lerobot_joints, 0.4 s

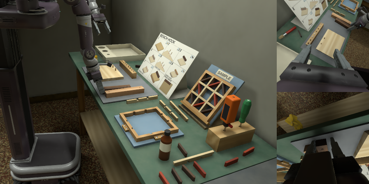R joints 12 42 93 40 -29 -12 -172, 374 -234 30, 28 4 -96, -15 99 0, 50. L joints 24 26 50 100 95 42 7, 407 181 244, 37 -56 -74, -83 -56 1, 75. Torso joints 906. Base. Camera 335 -1444 637, 18 87 -45, 98 -17 6
{"right_j1.pos": 12.2, "right_j2.pos": 42.1, "right_j3.pos": 92.6, "right_j4.pos": 39.9, "right_j5.pos": -29.0, "right_j6.pos": -11.9, "right_j7.pos": -171.8, "right_grip.pos": 53, "left_j1.pos": 24.1, "left_j2.pos": 26.1, "left_j3.pos": 49.5, "left_j4.pos": 100.0, "left_j5.pos": 94.7, "left_j6.pos": 41.7, "left_j7.pos": 6.9, "left_grip.pos": 80, "t1.pos": 905.8, "forward.pos": 0.0, "left.pos": 0.0, "turn_left.pos": 0.0}

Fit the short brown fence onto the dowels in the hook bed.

{"right_j1.pos": 12.2, "right_j2.pos": 42.7, "right_j3.pos": 92.3, "right_j4.pos": 39.5, "right_j5.pos": -28.9, "right_j6.pos": -11.8, "right_j7.pos": -171.8, "right_grip.pos": 10, "left_j1.pos": 24.1, "left_j2.pos": 26.1, "left_j3.pos": 49.5, "left_j4.pos": 100.0, "left_j5.pos": 94.7, "left_j6.pos": 41.7, "left_j7.pos": 6.9, "left_grip.pos": 80, "t1.pos": 905.8, "forward.pos": 0.1, "left.pos": 0.0, "turn_left.pos": 0.0}
